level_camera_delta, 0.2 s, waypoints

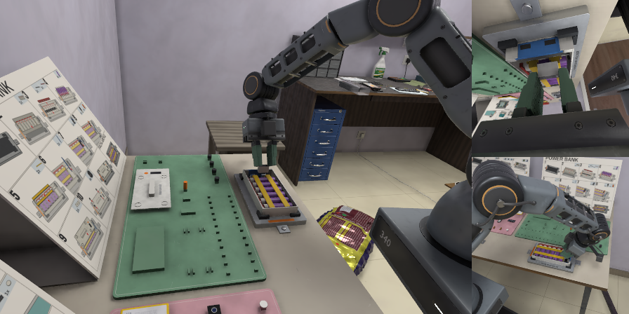R 102 323 646, 12 85 -52, 97 0 22, 25. Base. Camera 1192, 4 44 90, 100 -9 0

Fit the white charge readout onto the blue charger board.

R500509500500500501475 B500500500
